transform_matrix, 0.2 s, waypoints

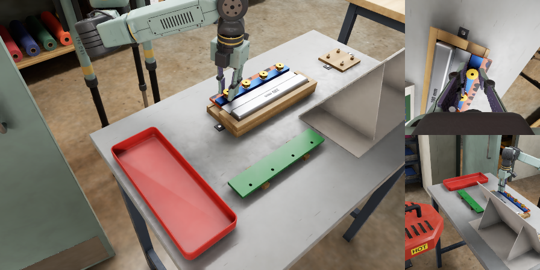R 759 171 71, 0 0 -100, -86 -52 0, 24. Base. Camera 1336 -186 603, -62 30 -73, 45 89 -1
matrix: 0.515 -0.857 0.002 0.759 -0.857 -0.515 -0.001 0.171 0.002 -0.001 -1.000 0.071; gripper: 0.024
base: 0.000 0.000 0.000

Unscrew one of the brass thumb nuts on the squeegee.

matrix: 0.875 -0.484 0.002 0.758 -0.484 -0.875 0.000 0.173 0.002 -0.001 -1.000 0.071; gripper: 0.015
